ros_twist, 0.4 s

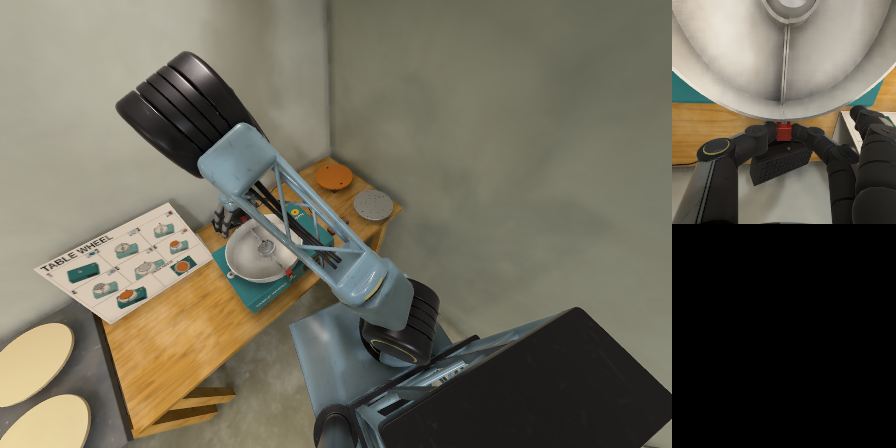R 683 302 886, 0 11 -99, -34 93 11, 12, tips 0 -19 173, 30 95 176, 0 16 175, -30 95 176. Camera 5 173 1628, 54 -23 -81, -40 -92 0

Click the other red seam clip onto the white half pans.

twist: {linear: {x: -0.002, y: 0.001, z: -0.004}, angular: {x: 0.00, y: 0.00, z: 0.00}}
gripper: {position: 0.000}
thumb: {thumb_x: 0.000, thumb_y: 0.000, thumb_z: 0.000}
index: {index_x: 0.000, index_y: 0.000, index_z: 0.000}
middle: {middle_x: 0.000, middle_y: 0.000, middle_z: 0.000}
ring: {ring_x: 0.000, ring_y: 0.000, ring_z: 0.000}
